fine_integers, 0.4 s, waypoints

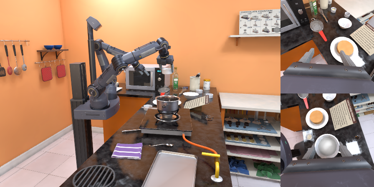R 597 -180 1232, 17 48 -86, 94 -34 -1, 73. L 397 227 1147, 53 47 -71, 65 -76 -1, 88. Base. Camera 561 -1706 1430, -10 97 -24, 99 10 -1
59672,-17994,123153,-22683,-15899,-6069,7311,39728,22688,114679,-25063,-9297,-10392,8801,0,0,0

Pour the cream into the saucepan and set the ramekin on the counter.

59639,-17970,123210,-22688,-15902,-6067,6736,39697,22706,114687,-25075,-9296,-10390,8801,-1111,-1081,-1050
